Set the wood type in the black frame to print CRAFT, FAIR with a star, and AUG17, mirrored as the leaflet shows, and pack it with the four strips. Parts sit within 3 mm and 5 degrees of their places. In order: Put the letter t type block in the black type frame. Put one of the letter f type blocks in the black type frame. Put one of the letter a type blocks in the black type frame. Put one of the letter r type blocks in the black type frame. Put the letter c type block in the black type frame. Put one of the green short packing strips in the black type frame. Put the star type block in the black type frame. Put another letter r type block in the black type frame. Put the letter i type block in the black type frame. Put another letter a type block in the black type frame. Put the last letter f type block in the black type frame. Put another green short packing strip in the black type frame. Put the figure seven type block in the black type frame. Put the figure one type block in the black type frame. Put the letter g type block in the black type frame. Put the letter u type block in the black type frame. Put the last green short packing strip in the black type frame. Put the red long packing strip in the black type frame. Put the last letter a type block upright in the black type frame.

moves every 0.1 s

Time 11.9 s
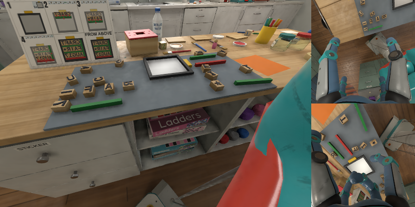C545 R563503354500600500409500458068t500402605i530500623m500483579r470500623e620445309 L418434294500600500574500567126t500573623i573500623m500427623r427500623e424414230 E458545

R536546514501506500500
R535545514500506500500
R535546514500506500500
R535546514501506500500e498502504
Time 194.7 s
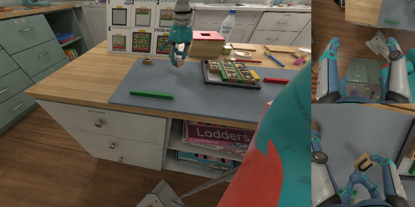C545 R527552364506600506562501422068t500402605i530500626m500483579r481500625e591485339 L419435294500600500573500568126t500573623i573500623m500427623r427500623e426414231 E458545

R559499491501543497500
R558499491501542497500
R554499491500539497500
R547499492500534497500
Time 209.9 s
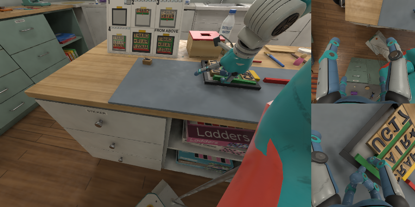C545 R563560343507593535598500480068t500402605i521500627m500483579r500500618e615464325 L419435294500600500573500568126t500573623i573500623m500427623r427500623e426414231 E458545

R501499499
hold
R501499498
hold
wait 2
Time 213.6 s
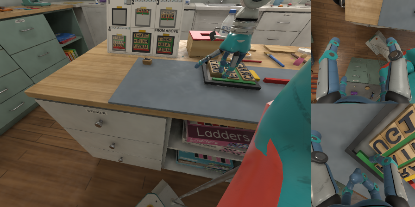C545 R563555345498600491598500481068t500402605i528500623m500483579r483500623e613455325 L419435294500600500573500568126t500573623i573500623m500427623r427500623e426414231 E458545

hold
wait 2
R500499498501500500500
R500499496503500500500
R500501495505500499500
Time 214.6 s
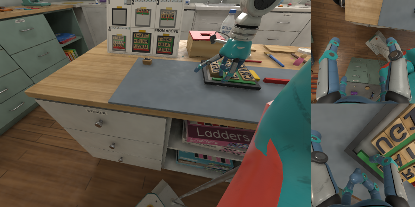C545 R562559343499600497598500481068t500402605i528500623m500483579r483500623e613457325 L419435294500600500573500568126t500573623i573500623m500427623r427500623e426414231 E458545

R500510500
R500505500
R501501499
R500499498
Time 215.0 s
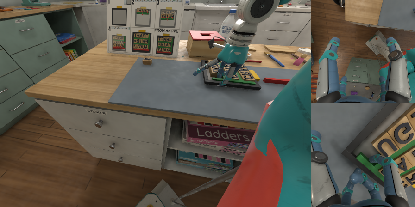C545 R562562342499600497598500481068t500402605i528500623m500483579r483500623e613460326 L419435294500600500573500568126t500573623i573500623m500427623r427500623e426414231 E458545

R500499497
R500499497
hold
hold
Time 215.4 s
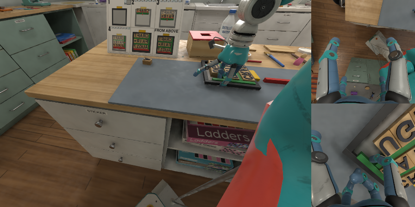C545 R562562342499600497598500481068t500402605i528500623m500483579r483500623e613460326 L419435294500600500573500568126t500573623i573500623m500427623r427500623e426414231 E458545

hold
R500499500i501500500
R500499501
hold
Ri499500500
Ri499500500
hold
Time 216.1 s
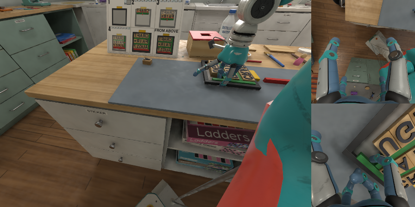C545 R562562342499600497598500481068t500402605i528500623m500483579r483500623e613460326 L419435294500600500573500568126t500573623i573500623m500427623r427500623e426414231 E458545

R501498499
R501493499
R501488499
R505483501
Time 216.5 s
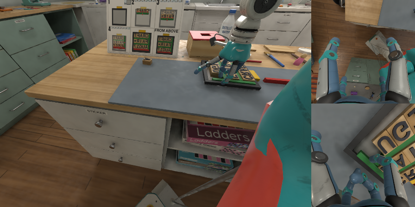C545 R563559342499600497598500481068t500402605i528500623m500483579r483500623e613457325 L419435294500600500573500568126t500573623i573500623m500427623r427500623e426414231 E458545

R513481501
R530486503
R546494505501499500500
R556499506
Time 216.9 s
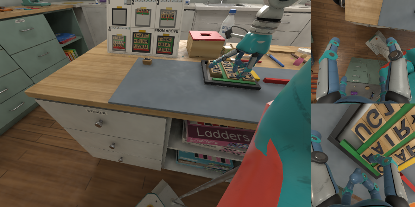C545 R578554344499600498598500482068t500402605i528500623m500483579r483500623e612443321 L419435294500600500573500568126t500573623i573500623m500427623r427500623e426414231 E458545

R561500506
R562499507501499500500
R561499507
R557500507501499499500
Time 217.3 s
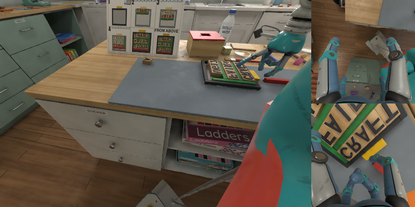C545 R605554347500600499598500482068t500402605i528500623m500483579r483500623e611435318 L419435294500600500573500568126t500573623i573500623m500427623r427500623e426414231 E458545

R551500506501499499500
R534500504501499500500
R518500501
R507500500
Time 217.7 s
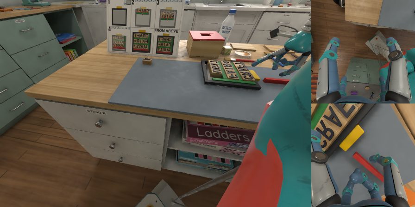C545 R618555349500600500599500483068t500402605i528500623m500483579r483500623e613437316 L419435294500600500573500568126t500573623i573500623m500427623r427500623e426414231 E458545

R502499500
hold
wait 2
R500500497
R500502495
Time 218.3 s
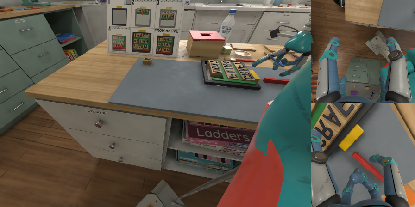C545 R618555348500600500599500483068t500402605i528500623m500483579r483500623e613437316 L419435294500600500573500568126t500573623i573500623m500427623r427500623e426414231 E458545

R501507494
R501511494
R501512496
R500512498
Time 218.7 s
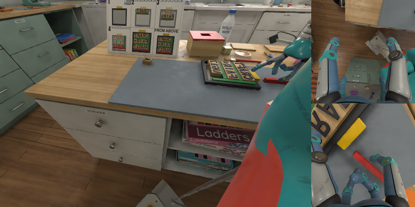C545 R618559346500600500599500483068t500402605i528500623m500483579r483500623e614440317 L419435294500600500573500568126t500573623i573500623m500427623r427500623e426414231 E458545

R500508499
R501503500
hold
hold
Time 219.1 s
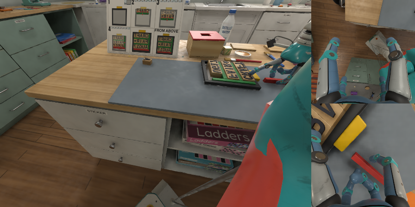C545 R618562346500600500599500483068t500402605i528500623m500483579r483500623e614442318 L419435294500600500573500568126t500573623i573500623m500427623r427500623e426414231 E458545

R500499500
hold
Ri491500500r508500500
Ri491500501r511500498
Ri491500501r512500497
Ri490500500
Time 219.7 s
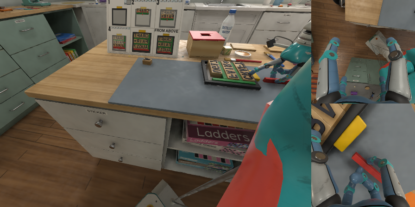C545 R618562346500600500599500483068t500402605i520500624m500483579r493500622e614442318 L419435294500600500573500568126t500573623i573500623m500427623r427500623e426414231 E458545

Ri491500499
Ri489500498r504500499
Ri486500496r507500498
Ri486500496r510500496
Rr513500493
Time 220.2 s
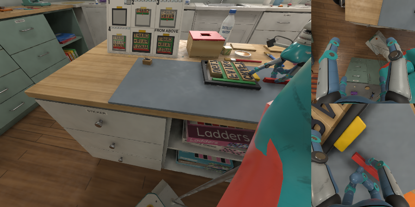C545 R618562347500600500599500483068t500402605i516500626m500483579r493500623e614442318 L419435294500600500573500568126t500573623i573500623m500427623r427500623e426414231 E458545

Rr515500490
Rr516500490
hold
hold
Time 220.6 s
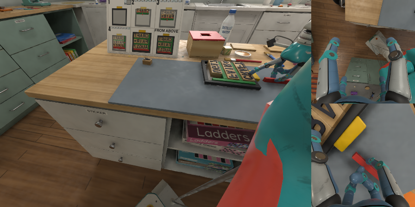C545 R618562347500600501599500483068t500402605i517500627m500483579r496500622e614442318 L419435294500600500573500568126t500573623i573500623m500427623r427500623e426414231 E458545

R500496499
R500489499
R500478499
R500469499
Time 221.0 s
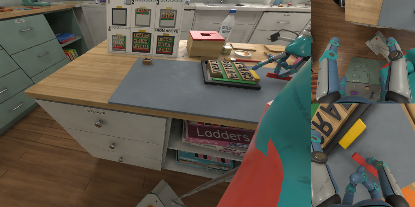C545 R618555346500600500599500483068t500402605i518500627m500483579r497500621e613438317 L419435294500600500573500568126t500573623i573500623m500427623r427500623e426414231 E458545

R498471500500498500500
R494479501500495500500
R481489503499486500500
R466495504500475500500e499499501
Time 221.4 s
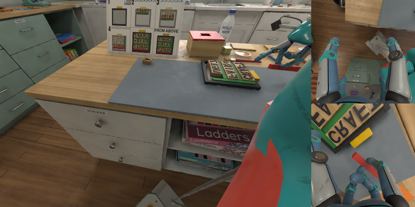C545 R612548347500600500600500499068t500402605i518500627m500483579r497500621e611430314 L419435295500600500573500568126t500573623i573500623m500427623r427500623e426414231 E458545

R454498505500466500500e499503504
R446499507500460500500
R443499506500458500500
R442498507500458501500
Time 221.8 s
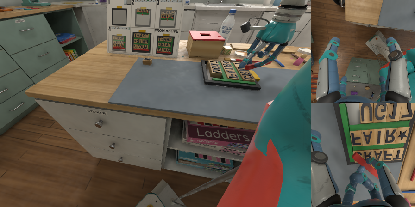C545 R588548350500600500582500557068t500402605i518500627m500483579r497500621e611433316 L419435295500600500573500568126t500573623i573500623m500427623r427500623e426414231 E458545

R443498507501458501500
R444500506501458500500
R447502506501461500500
R454504505500467500500
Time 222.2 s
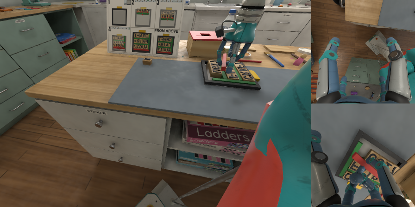C545 R564549353500600501535499594068t500402605i518500627m500483579r497500621e612448323 L419435295500600500573500568126t500573623i573500623m500427623r427500623e426414231 E458545

R469504504500478500500
R485503502501488501500
R495501500
R499499499500499500500
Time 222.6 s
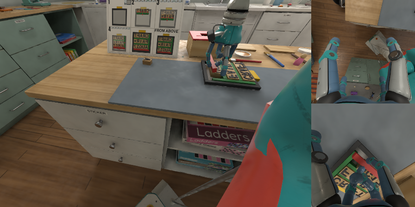C545 R557550354500600501519499598068t500402605i518500627m500483579r497500621e612457327 L419435294500600500573500568126t500573623i573500623m500427623r427500623e426414231 E458545

R500499499
hold
hold
hold
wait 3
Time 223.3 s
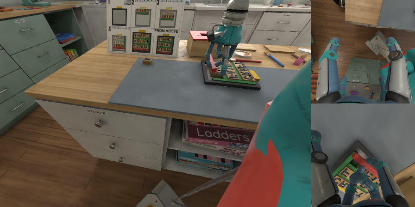C545 R557551353500600501519499598068t500402605i518500627m500483579r497500621e611457327 L419435294500600500573500568126t500573623i573500623m500427623r427500623e426414231 E458545

R501498500500500502500
R501498500501500504500
R501499499502500506500
R501499499502500508500
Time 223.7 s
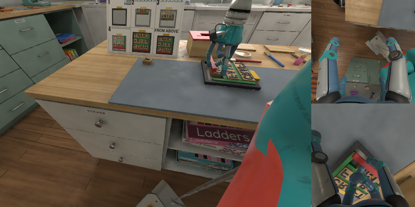C545 R557550354495600502519499598068t500402605i518500627m500483579r497500621e612454326 L419435294500600500573500568126t500573623i573500623m500427623r427500623e426414231 E458545

R502499499501500509500
R502499499501500509500
R502499499502500509500
R501499500502500509500
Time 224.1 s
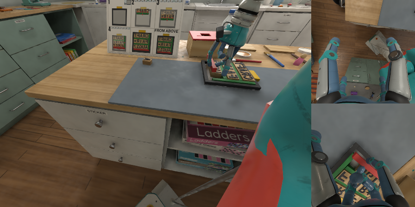C545 R557551353481598504519499598068t500402605i518500627m500483579r497500621e613449323 L419435294500600500573500568126t500573623i573500623m500427623r427500623e426414231 E458545

R501500500502500508500
R501502500502500506500
R501506500
R501509500
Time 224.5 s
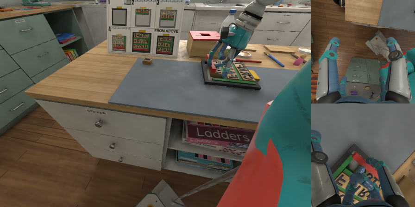C545 R557552354473596506519499598068t500402605i518500627m500483579r497500621e613448323 L419435294500600500573500568126t500573623i573500623m500427623r427500623e426414231 E458545

R501507499
R501504499
R502501499
R502501499
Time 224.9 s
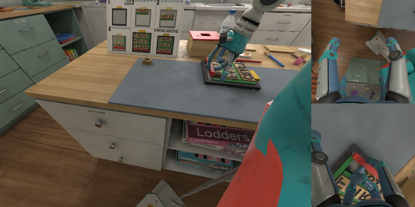C545 R558555354473596506519499598068t500402605i518500627m500483579r497500621e613450323 L419435294500600500573500568126t500573623i573500623m500427623r427500623e426414231 E458545

R502504499
R501508499
R500509500
R500508500
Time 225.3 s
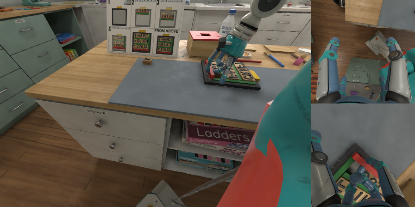C545 R558558353473596506519499598068t500402605i518500627m500483579r497500621e614453324 L419435294500600500573500568126t500573623i573500623m500427623r427500623e426414231 E458545

R501505501
R501502502
R501500502
R501501502
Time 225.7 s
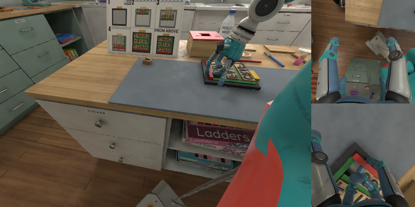C545 R558560354473596506519499598068t500402605i518500627m500483579r497500621e614455324 L419435294500600500573500568126t500573623i573500623m500427623r427500623e426414231 E458545

hold
R500501502
hold
Rr499500500
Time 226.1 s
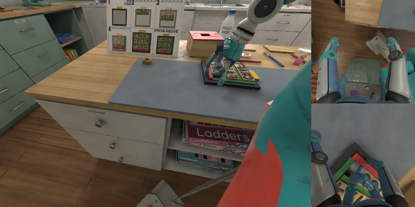C545 R558561354473596506519499598068t500402605i518500627m500483579r497500621e614456325 L419435294500600500573500568126t500573623i573500623m500427623r427500623e426414231 E458545

R500500502500499500500
Rr499500499
Rr503500497
Rr507500495
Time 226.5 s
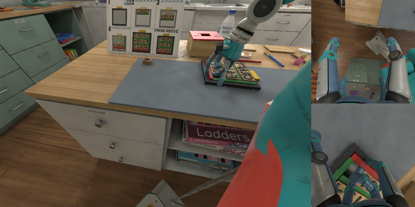C545 R558561354472596506518499598068t500402605i516500626m500483579r492500622e614456325 L419435294500600500573500568126t500573623i573500623m500427623r427500623e426414231 E458545

Ri505500500r494500499
Ri511500500r491500500
Ri510500500r491500500
Ri511500500r491500500
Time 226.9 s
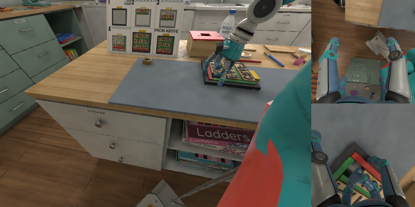C545 R558561354473596506518499598068t500402605i524500626m500483579r486500621e614457325 L419435294500600500573500568126t500573623i573500623m500427623r427500623e426414231 E458545

Ri501500501r489500501
R500499500i496500501r489500502
Ri494500500r492500503
Rr497500504
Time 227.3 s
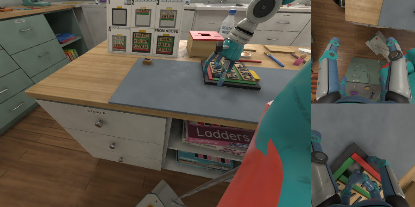C545 R558561355473596506518499598068t500402605i523500627m500483579r479500622e614457325 L419435294500600500573500568126t500573623i573500623m500427623r427500623e426414231 E458545

Rr505500502
Rr509500501
Ri499500500r511500499
Rr512500497
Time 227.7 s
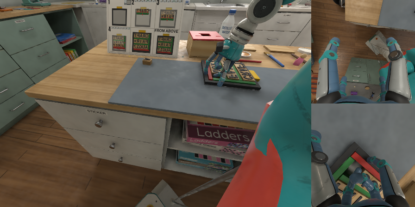C545 R558561354473596506518499598068t500402605i521500627m500483579r487500624e614457325 L419435294500600500573500568126t500573623i573500623m500427623r427500623e426414231 E458545

Ri498500500r509500495
Rr500500497
Ri497500501r491500500
Ri497500500r491500500
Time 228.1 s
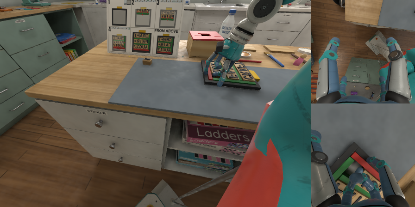C545 R558561355473596506518499598068t500402605i520500627m500483579r489500621e614457325 L419435294500600500573500568126t500573623i573500623m500427623r427500623e426414231 E458545

R501495499r490500500
R500490500i498500499r488500502
R497482501i501500499r487500504
R493477503500501499500i502500500r498500503
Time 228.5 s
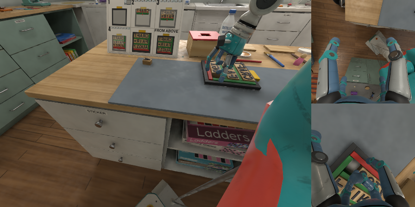C545 R557556355473596506518499598068t500402605i519500626m500483579r476500623e613453324 L419435294500600500573500568126t500573623i573500623m500427623r427500623e426414231 E458545

R480482509499501498500i503500499r505500501
R467490516499502496500i503500498
R456496521499502495500i504500498r506500499
R450498524499502494500i503500498
